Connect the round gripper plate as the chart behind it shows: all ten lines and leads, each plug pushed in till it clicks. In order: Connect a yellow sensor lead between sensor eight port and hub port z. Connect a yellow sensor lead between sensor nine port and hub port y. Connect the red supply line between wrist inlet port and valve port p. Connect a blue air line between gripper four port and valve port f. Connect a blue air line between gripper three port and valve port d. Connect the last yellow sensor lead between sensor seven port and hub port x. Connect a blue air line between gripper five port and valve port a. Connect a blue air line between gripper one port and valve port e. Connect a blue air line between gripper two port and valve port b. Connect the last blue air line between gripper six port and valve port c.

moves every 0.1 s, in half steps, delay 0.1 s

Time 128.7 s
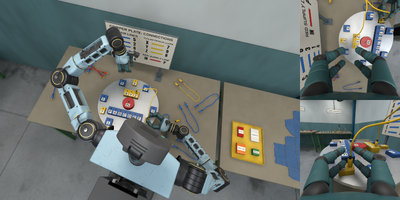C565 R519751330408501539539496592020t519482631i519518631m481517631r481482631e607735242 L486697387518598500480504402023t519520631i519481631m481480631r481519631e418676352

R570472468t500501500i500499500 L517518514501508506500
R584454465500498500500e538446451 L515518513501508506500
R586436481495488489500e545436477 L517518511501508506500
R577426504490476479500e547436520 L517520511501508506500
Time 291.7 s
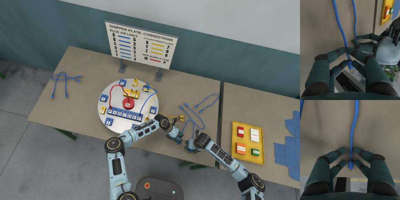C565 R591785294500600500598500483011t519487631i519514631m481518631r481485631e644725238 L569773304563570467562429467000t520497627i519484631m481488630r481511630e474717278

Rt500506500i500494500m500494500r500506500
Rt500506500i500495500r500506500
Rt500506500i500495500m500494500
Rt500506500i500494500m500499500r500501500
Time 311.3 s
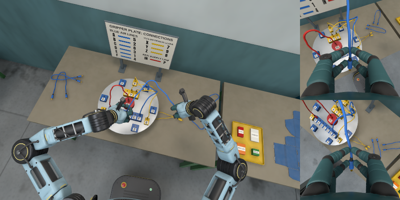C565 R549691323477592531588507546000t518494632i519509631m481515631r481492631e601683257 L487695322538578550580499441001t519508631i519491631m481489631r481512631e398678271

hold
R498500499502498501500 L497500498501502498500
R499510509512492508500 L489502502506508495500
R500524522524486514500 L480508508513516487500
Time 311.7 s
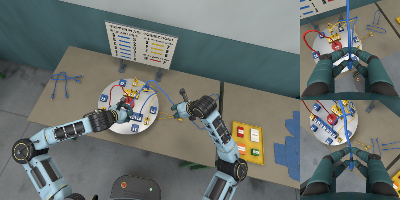C565 R549691323476592531588507547000t518494632i519509631m481515631r481492631e601684256 L487696322539578550580499440001t519508631i519491631m481489631r481512631e397678271

R500544536538478523500 L472520517519522479500
R496558545547474530500 L468530522525528471500
R488570550553476539500 L468542526530526467500
R482578551557482544500 L473552530532522464500
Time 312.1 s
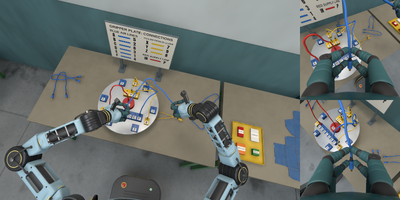C565 R547698330459579546580507560000t518494632i519509631m481515631r481492631e608697249 L483699325555565552570496429001t519508631i519491631m481489631r481512631e387685260

R472584549559488545500 L484562530536516462500
R464588543557494544500 L495572533536510462500
R454588536554502542500 L503578531535504463500
R451586532551506539500 L510580528532500466500
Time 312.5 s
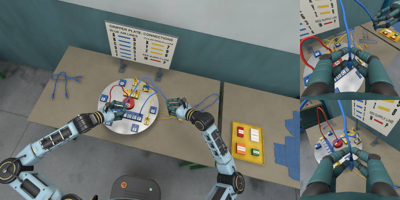C565 R540714341437542565574505568000t518494632i519509631m481515631r481492631e608715240 L481711332573536558563497422001t519508631i519491631m481489631r481512631e382691252

R454576525544508535500e464580471 L515574520527500470500
R460566519537508528500e460568480 L518566512522500474500
R467558516530506523500e453560487 L515560510519500479500
R470556516526506518500 L511556512517498482500
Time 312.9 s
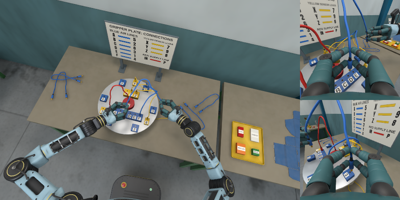C565 R534724345434516574575503566000t518494632i519509631m481515631r481492631e602728235 L484722336577517561562498422001t519508631i519491631m481489631r481512631e385705251

R473556515521506515500 L509554516513496485500
R475560515518504512500 L510558514511496488500
R482566512 L510564510508498491500
R487570508507502504500 L510568507
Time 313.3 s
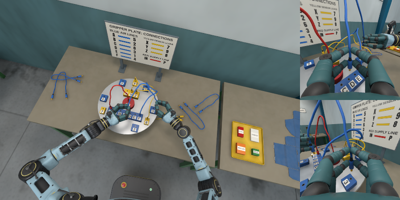C565 R529734348435501576576502565000t518494632i519509631m481515631r481492631e588739233 L485731339578505563563499422001t519508631i519491631m481489631r481512631e390718250

R492558504 L509558504
R496542499 L507542500
R499524497 L504522498
hold
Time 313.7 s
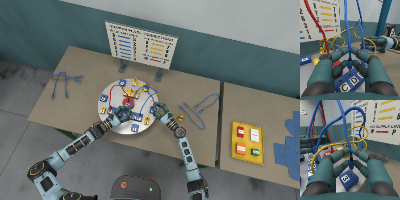C565 R527744349436499576576501564000t518494632i519509631m481515631r481492631e580744232 L487741340578503563563499422001t519508631i519491631m481489631r481512631e393723250

hold
R501498498
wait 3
R501498498
R501496498 L498498499
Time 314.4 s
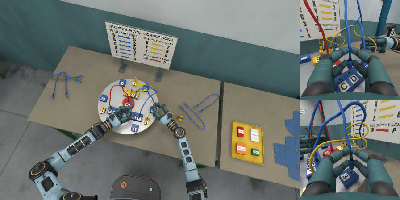C565 R527745349436499577577501564000t518494632i519509631m481515631r481492631e580744232 L487742340577504563563499423001t519508631i519491631m481489631r481512631e393723250

hold
hold
R501498498 L502498497
L502498497
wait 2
R501506496 L496508495
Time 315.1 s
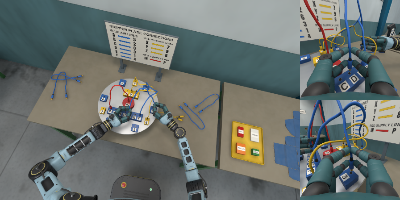C565 R528745349436499577577501564000t518494632i519509632m481515631r481492631e580743232 L487742340577504563563499423001t519508631i519491631m481489631r481512631e393723250

R499514494497500501500 L495516494
R498516496 L498518496
R496514502 L503514499
R495512504 L508512503
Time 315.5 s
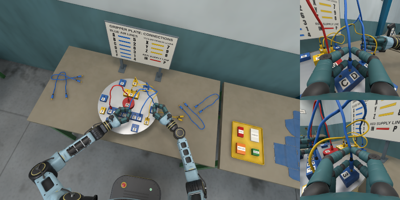C565 R527747349436500577577502564000t518494632i519509632m481515631r481492631e579744232 L486745340577503563563499422001t519508631i519491631m481489631r481512631e394724250

R495508504 L508510503
R498506503 L506506502
R500504500 L503504499
R501508498 L501508498
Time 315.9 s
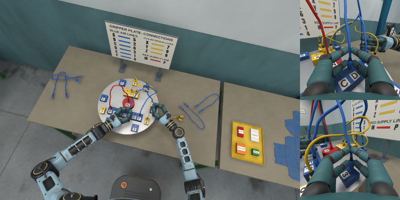C565 R527748350436500577577502564000t518494632i519509632m481515631r481492631e577744233 L487746340577503563563500422001t519508631i519491631m481489631r481512631e395724250

R501512498 L501510498
L501510498
hold
hold
